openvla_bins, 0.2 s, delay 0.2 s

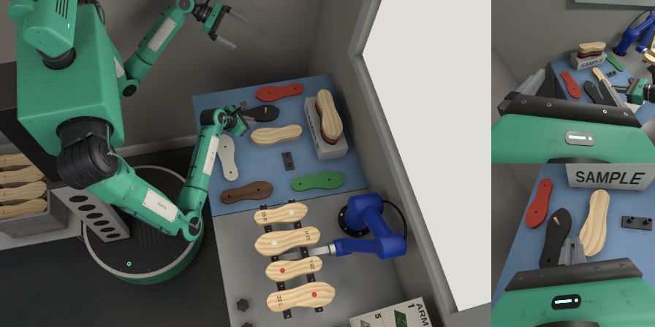R 23 -155 1689, 63 -3 78, 50 78 -37, 6. L -26 -464 1620, 87 45 22, -35 86 -37, 110. Camera 1547, 0 -42 -91

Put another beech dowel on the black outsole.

114 118 138 129 126 123 0 128 128 128 128 128 128 255
